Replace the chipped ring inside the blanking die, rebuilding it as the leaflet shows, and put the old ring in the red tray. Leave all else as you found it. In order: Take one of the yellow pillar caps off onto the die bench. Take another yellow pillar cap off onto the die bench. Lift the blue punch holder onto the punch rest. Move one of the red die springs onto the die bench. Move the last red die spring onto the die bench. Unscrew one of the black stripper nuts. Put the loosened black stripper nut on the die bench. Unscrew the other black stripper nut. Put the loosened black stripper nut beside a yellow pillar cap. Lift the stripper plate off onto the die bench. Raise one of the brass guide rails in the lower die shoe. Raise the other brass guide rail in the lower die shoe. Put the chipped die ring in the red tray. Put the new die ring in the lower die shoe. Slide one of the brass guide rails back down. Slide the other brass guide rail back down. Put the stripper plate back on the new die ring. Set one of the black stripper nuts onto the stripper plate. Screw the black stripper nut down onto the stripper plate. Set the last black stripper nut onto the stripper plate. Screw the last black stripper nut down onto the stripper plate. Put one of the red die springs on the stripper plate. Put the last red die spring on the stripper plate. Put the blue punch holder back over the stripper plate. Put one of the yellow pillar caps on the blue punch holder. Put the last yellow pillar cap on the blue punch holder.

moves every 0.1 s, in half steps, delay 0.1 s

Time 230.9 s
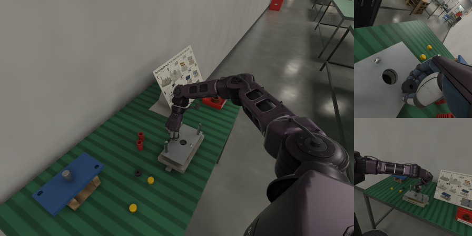C543 R503653383500600500468500405020t512522604i520556605m505554606r491536547l482535543e554578372

hold
hold
R503500497
hold
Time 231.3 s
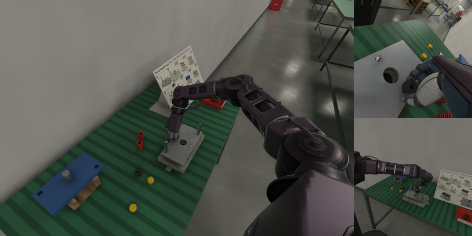C543 R503654383500600500468500405020t512522604i520555605m505554605r491536547l482535543e553579372

hold
R501500498500516500500
R501500498500534500500
R503500497500550500500e543486504
R503500497500556500500t504525491
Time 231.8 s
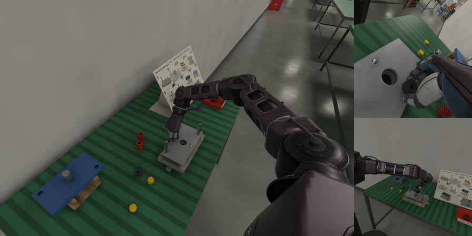C543 R503654383500600500455500410020t511522604i520555605m505554606r491536547l482535543e556578372

R500500497500560500500
R500500497500560500500
R500500497500560500500
R500500497502560501500
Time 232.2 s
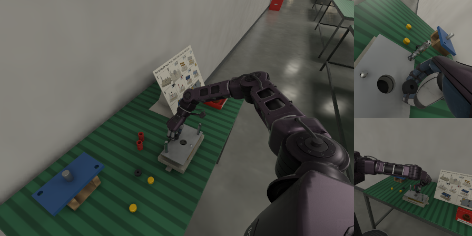C543 R503654383501600500425501434020t511522604i520555605m505555606r491536547l482535543e565575373

R501500496502556501500t506524491
R501500496499546502500
R500500497499528502500
hold
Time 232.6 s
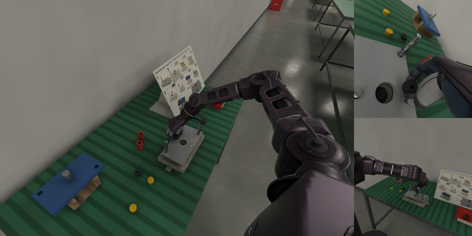C543 R503654383500600500407500463020t511522604i520555605m505555605r491536547l482535543e573573372

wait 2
R501500496t503513497i499494498m500494498
Rt500501500i500500501m500499500
Rt500498500i500502500m500502500
Rt500496500i500504500m500504500
Rt501493499i500508499m500509499r500500501l500500501
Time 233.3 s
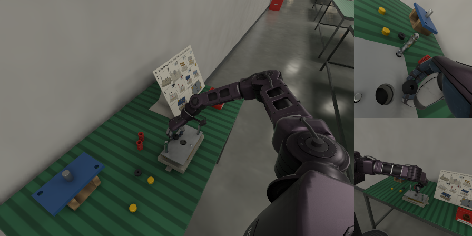C543 R503654383500600500406500466025t511519604i520557606m505557606r491536547l482535543e574573372

Rt501494500m500509499r500500503l501498503
Rt501498500i500504500m500505500r500499503l500499503
Rm501500500r500498505l501498504
R491496495t500494500i500506500m501506500r500499503l500499503
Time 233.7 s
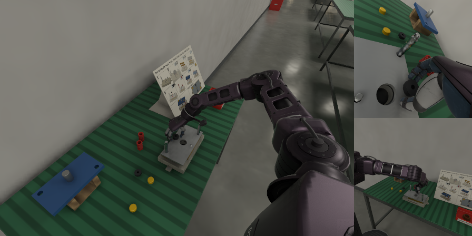C543 R503655383500600500406500466038t512514604i520564605m505565605r491535550l482534546e574573372

R478494492m500506500r500501503l501499503
R474494484r500500502
R483496476e490492502
R487498471l500500501
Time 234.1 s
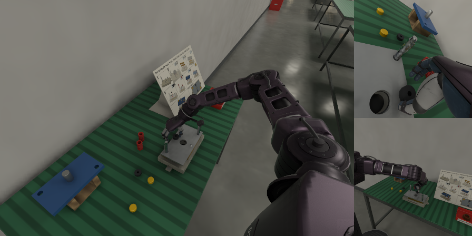C543 R500654381500600500406500466052t511506604i520570605m505570605r491535554l482533549e572573372

R484498472t502504501r500500501
R476498478t503506501
R472498487t502509501r500499501
R469500500t501511500
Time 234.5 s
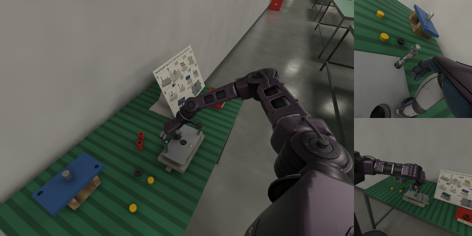C543 R497654377500600500406500466056t514501604i520570605m505571605r491534555l482533550e570572372

R471500513t498512500
R480500522t494510500
R489500530t491506500
R503500531500500500500t489500499
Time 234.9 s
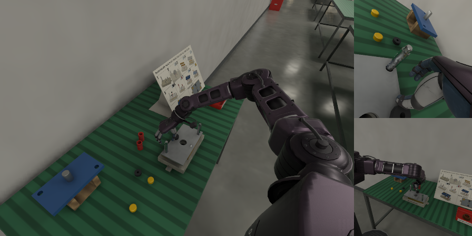C543 R492654379500600500406500466042t519515605i520570605m505571605r491533556l482533550e566573373

R515502525t490496499
R525500517t492491500
R531500507t495489500
R531500497t499487501
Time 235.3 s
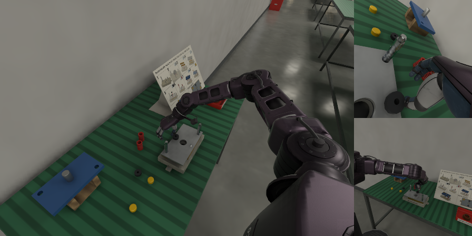C543 R494654384500600500406500466040t507517603i520570605m505571605r491533556l482533550e566574373

R528500484t503488501
R520500475t506490501
R511498470t508494500
R497498472t506499500
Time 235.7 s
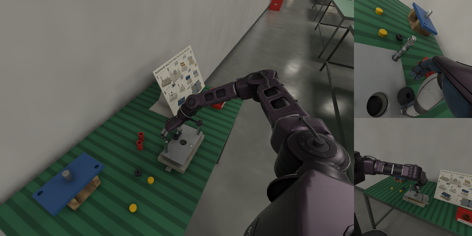C543 R499654381500600500406500466055t508503604i520570605m505571605r491533556l482533550e571573372

R486500476t505502500
R478500482t502505500
R472498490t501507501
R470498499t499508500
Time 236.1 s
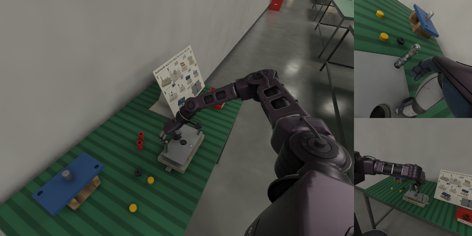C543 R497654377500600500406500466056t515501604i520570605m505571605r491533556l482533550e570573372

R471498510t497509500
R480500522t493510500
R489500530t490508500
R502500533
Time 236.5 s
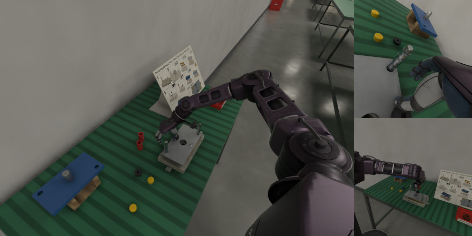C543 R492654379500600499406500466045t521513604i520570605m505571605r491533556l482533550e566574373

R514502530t487497500
R524502522t489492500
R532502508t493489500e518494500
R532500495t498488501
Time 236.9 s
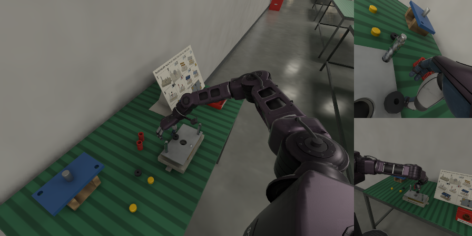C543 R494654384500600500406500466041t506517604i520570605m505571605r491533556l482533550e566575373

R525498485t502491501
R517498475t504494500
R507500472t505497500
R497498472t506500500
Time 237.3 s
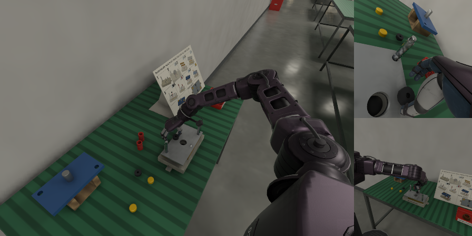C543 R499654381500600500406500466054t506503604i520570605m505571605r491533556l482533550e571573372

R486498476t506503501
R478498482t505504501
R472500487t504507501
R470500499t502510500
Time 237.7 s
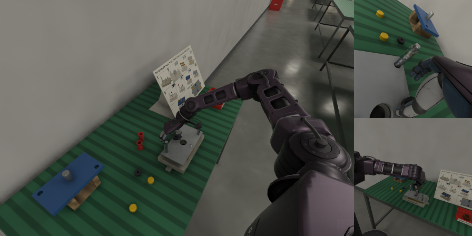C543 R497654377500600500406500466058t514499604i520570605m505571605r491533556l482533550e570573372

R471500510t499512500
R478500521t495512500
R487500528t492510500
R499500533t490505500
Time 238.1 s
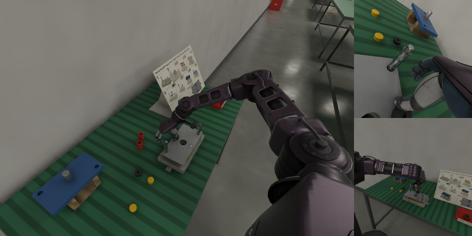C543 R492654379500600500406500466045t522512604i520570605m505571605r491533556l482533550e566574373

R514502530t488499500
R519502521t488493500
Rt491489500
R509500502t496487501
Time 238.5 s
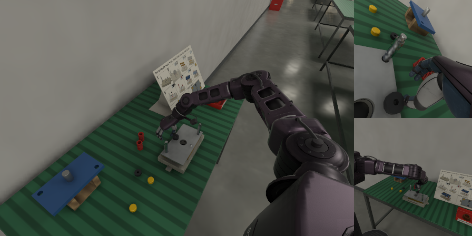C543 R494654384500600500406500466039t509519603i520570605m505571605r491533556l482533550e566575373

Rt500488501
Rt504495501
Rt505499500
R510500498t506502500
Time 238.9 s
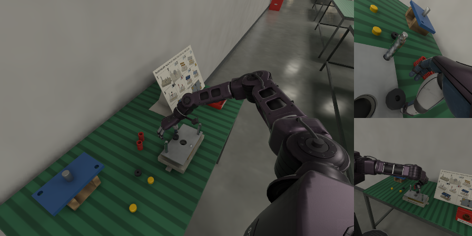C543 R494654384500600500406500466051t508506604i520570605m505571605r491533556l482533550e567575373

R521500494t506502500
R526498487t506501500
R523498478t507500500
R514498470t508500500
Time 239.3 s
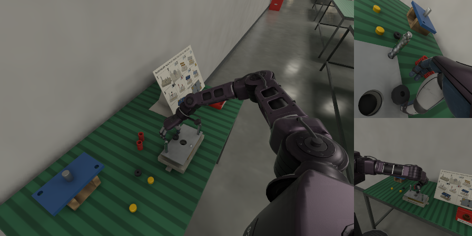C543 R498654384500600500406500466050t509507604i520570605m505571605r491533556l482533550e569574372

R504498467t508502501
R491498470t507504501
R482498475t505506501
R474500487t501505500e480496502
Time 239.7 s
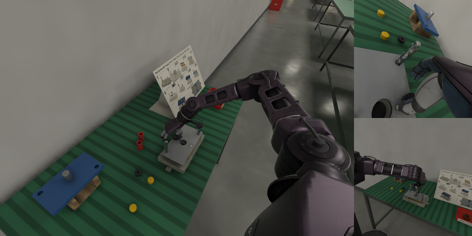C543 R498654378500600500406500466051t517506605i520570605m505571605r491533556l482533550e572573372

R473500496t499504500e475496503
R474500507t497503500
R477498515t495502500
R485498524t492502500
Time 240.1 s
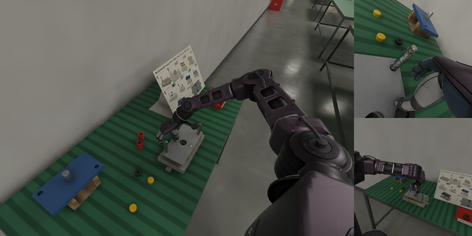C543 R493655378500600500406500466047t521510605i520570605m505571605r491533556l482533550e567573373

R497498529t491499500
R510500529t489496499
R522502523t489491499
R530502514t492488500
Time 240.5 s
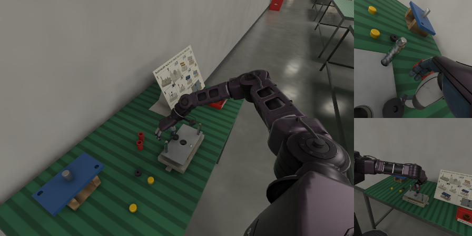C543 R492654382500600500406500466039t513519604i520570605m505571605r491533556l482533550e565574373

R534502502t496486500
R530502488t500488500
R522498479t503493500
R511498473t505500501
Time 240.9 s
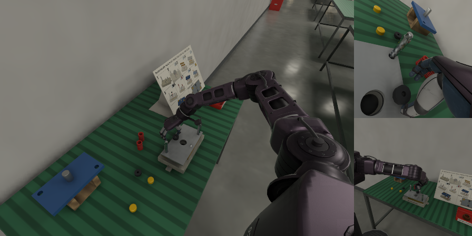C543 R498655383500600500406500466053t507504604i520570605m505571605r491533556l482533550e569574372

R503498471t505504501
R491500472t504505501
R482498478t503506500
R473498486t502507500
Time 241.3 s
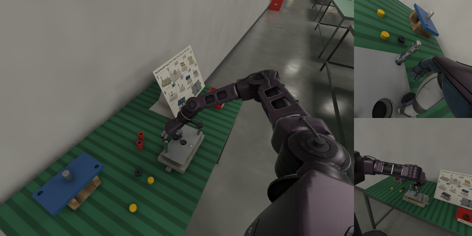C543 R499655378500600500406500466055t512502604i520570605m505571605r491533556l482533550e572573372

R469498493t501509500
R469498506t499510500
R473498517t496511500
R481498526t492510500
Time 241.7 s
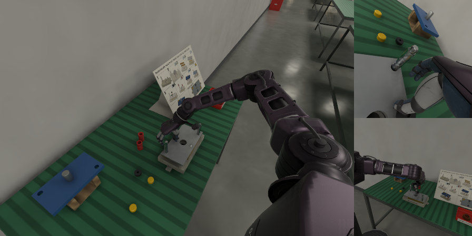C543 R494655377501600499406500466052t521506604i520570605m505571605r491533556l482533550e568574372

R492500532t490507500
R508502532t488501500
R518502528t486495500
R527502514t489490500
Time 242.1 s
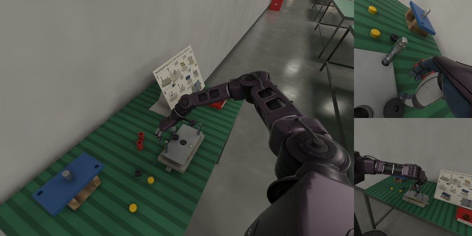C543 R492654382500600500406500466036t515522603i520570605m505571605r491533556l482533550e565575373

R533502504t492486500
R530500488t498486501
R525498482t504497501i499497500m500496500
R527500489t508509500m500497499
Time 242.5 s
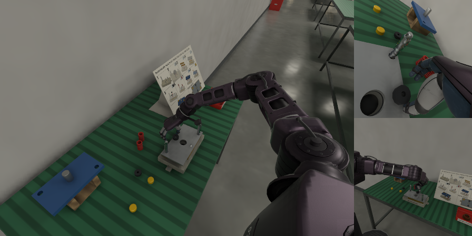C543 R498655383500600500406500466050t505508604i520570605m505571605r491533556l482533550e570575372

R532500502t508520498i499493500m500494499r500500498l500500498
R525500505t507526495i499490499m500492498l501500498
Rt503496501i501500500m500500501r500500501l501500500
Rt502488501i501504500l500500501
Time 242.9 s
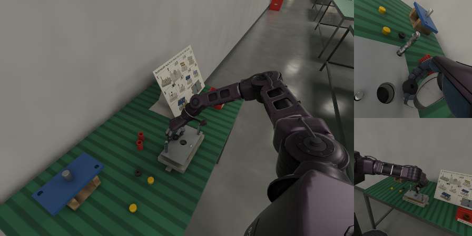C543 R504655383500600500406500466025t511524603i519562605m505563604r491533554l482533549e574574372

Rt502485501
Rt500494500
Rt499500500
hold
R498500499
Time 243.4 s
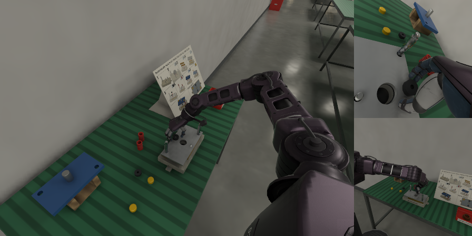C543 R503655383500600500406500466043t513511604i520567605m505567605r491533556l482533550e574574372

hold
hold
hold
R501498498500488500500t500501500
R501498498500476500500t501507500i499497500m500496499r500500499
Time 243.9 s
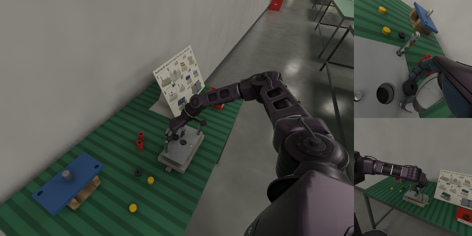C543 R503655383500600500406500466042t512512604i520567605m505567605r491533556l482533550e574574372

R498500499500468500500t500503500i500497500m500497499e477500502
R498500499500468500500t500508499i500496500m500496499
R498498499500466500500t500499500i500501500m500501500
R500500497501466498500i500500501m500500501
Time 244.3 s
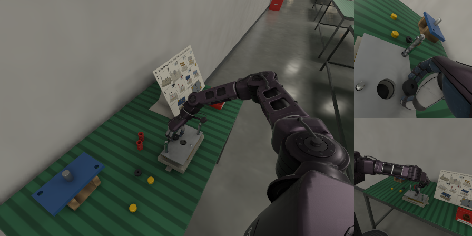C543 R503655383500600500414500449034t513517604i520564605m505563604r491533555l482533550e570575372

R500500497501466498500
R501500498500466500500i500499500
R500500497500468500500
R500500497500470500500
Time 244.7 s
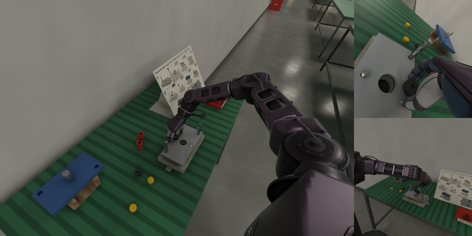C543 R503655383500600500428500431035t513515604i520564606m505563605r491533555l482533550e565576372

hold
R500498497500492500500
hold
Rt500506500i500494500m500494500
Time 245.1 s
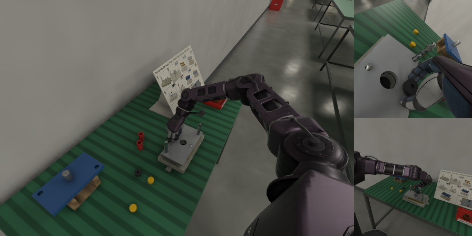C543 R503655383500600500438500422035t513515604i520563605m505563605r491533555l482533550e562578372

Rt500503500i500497500m500498500
Rt500509498i500496499m500495498r500501499l501500499
Rt500503500i500495500m500494500r500500501l501500500
Ri500496500m500496500r500500501
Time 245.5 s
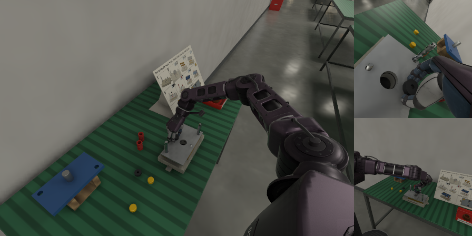C543 R503655383500600500438500421027t513520604i520559605m505560605r491534555l482533550e562578372

Ri499500500m501500500l500500501
Rt501511498i499497499m500497498r500501498l500500499
Rt502520494i499492498m500492497r500500497l500500498
R501500498500502500500t502521493i499490497m499490496
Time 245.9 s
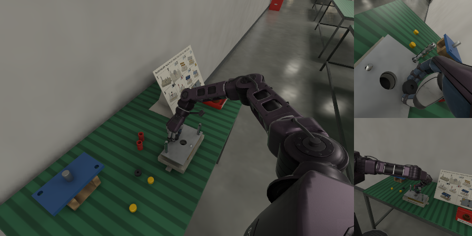C543 R503655383500600500438500421024t513521604i519558605m505558605r492534555l482533550e562578372

R500498497500516500500t502522493i499487497m500488496r500500498l501500498
R500498497501532498500t502521493r500500498l501501498
R500498497502544501500r500500498
R501498498502548501500t504522492i498489497m499489496r500500498l500500498
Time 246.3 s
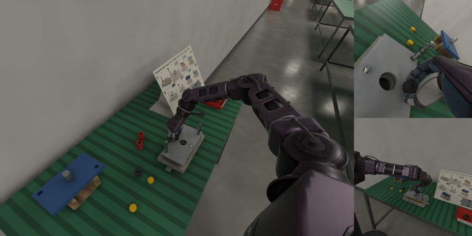C543 R503655383501600500431500428021t511523604i520556605m506557605r492534552l483533547e564577372

R500498500500550500500
R500500500500550500500t508522492r500500498l500500498
R498498499500550500500
R500498500500548500500
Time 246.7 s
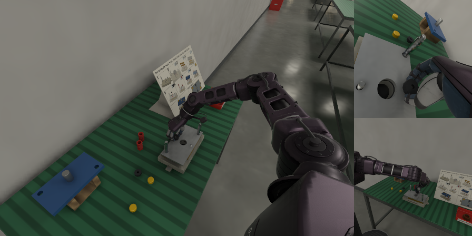C543 R503655383501600500411501454020t509523604i521556605m505557605r492534550l482533545e572575372

R500500500500546500500t509522492m499488495r500501498l500501499
R500500500502542501500e513486500
R498498499502528501500
R498498499500512500500t511522492i497489496r500501499l500501499
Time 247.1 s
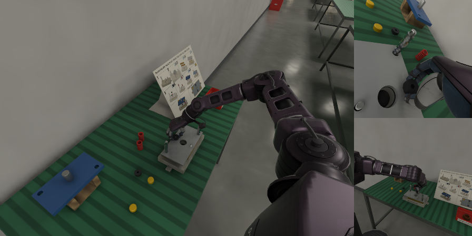C543 R503655383500600500401500483020t508524604i521556605m505557605r492534548l482534543e576573371

hold
hold
R500498500501518498500t513522492r499501500
R500500500501534498500
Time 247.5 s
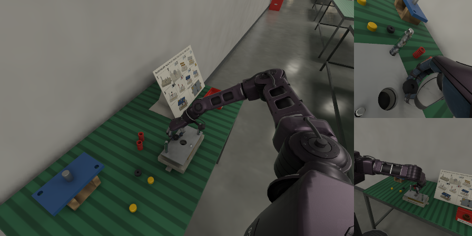C543 R503655383500600500401500488020t508523604i520556605m504557605r492535547l482535543e576572371

R500500500500544500500
R501500498500546500500e515504494
R501500498500546500500t514522492m500489496
R500498500500542500500
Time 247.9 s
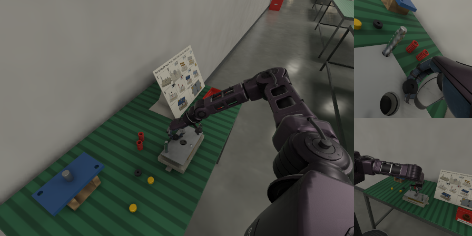C543 R503655383501600500401501512020t508523604i520556605m504557605r491536547l482535543e578571371

R499498502500530500500t516523492i498488497m500488496
R499498502
Rt507522492
hold
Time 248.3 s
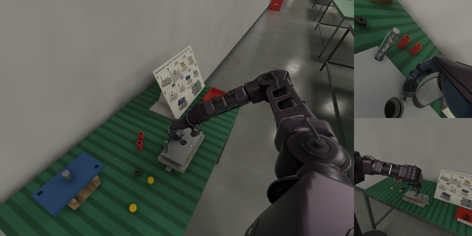C543 R503655383501600500405501530020t516523604i521555605m505558605r491536547l482535543e579572371

hold
R500500503500518500500
R500500503500534500500
R500500503500544500500
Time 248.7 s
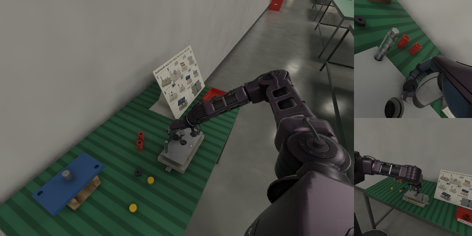C543 R503655383501600499406501533020t515523604i521555605m505558605r491536547l482535543e579572371

R502500504500548500500i497491497m499486495
R502498507503548500500
R502498507503544500500
R502500507501530498500
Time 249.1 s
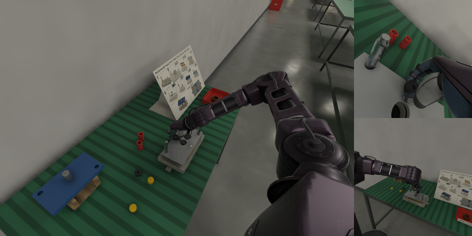C543 R503655382500600499419500558020t512523604i521554605m505559606r491536547l482535543e578574371

hold
Rt512523491m500486494
hold
hold
R503500505501494498500t507513497i498496499m500493498
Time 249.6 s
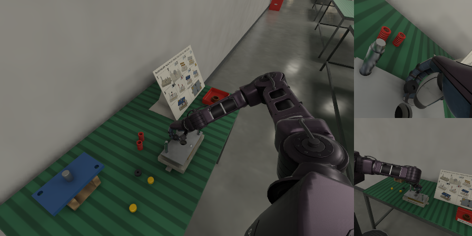C543 R502655382500600499426500567021t511522604i521554605m505558605r491536547l482535543e577574371

R503500505501486498500t500501500i500501500m500500501
R503500505500478500500t500498500i500502500m500502500
R503500505500476500500t500496500i500504500m500504500
R502500501500476500500t500490500i500510500m500510500r500500501l500500501
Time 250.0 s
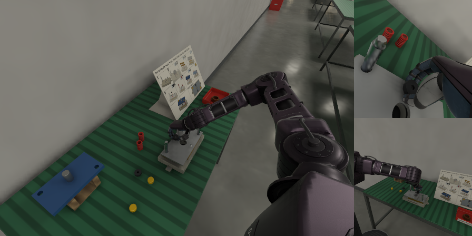C543 R503655383500600500420500560024t511521605i522557605m505559606r491536547l482535543e578574371

R501498498501478498500t501490500i499511500m500507500r500499504l500498504
R500498497500484500500t502494500i498508500r500499503l500499503
Ri499502500r500499505l501499505
Rt501501500i499499500r500499504
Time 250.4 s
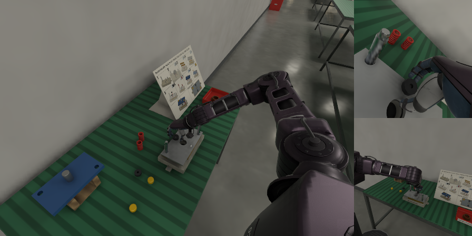C543 R503655384500600500412500548043t512511604i521567605m505567606r491535550l481534545e579573371

Rm501500499r500499504l501499503
Rr500500502
Rl500500501
hold
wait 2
